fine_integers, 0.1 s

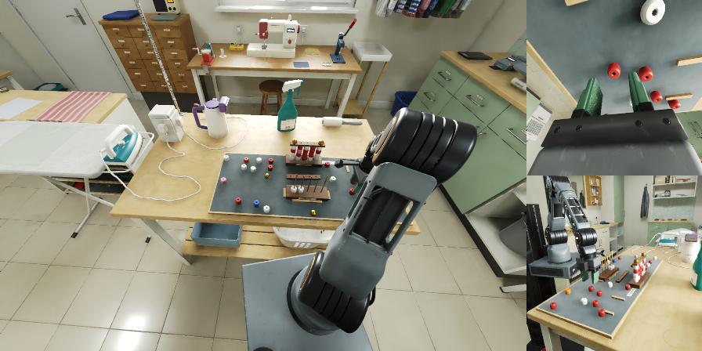R 395 -283 74, 1 0 -100, 97 -23 0, 44. Base. Camera 16 154 672, 63 -10 -77, -16 -99 0
39473,-28268,7436,24599,19530,97,4360,0,0,0

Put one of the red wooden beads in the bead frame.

39472,-28262,5829,24567,19499,50,4360,8,0,-2
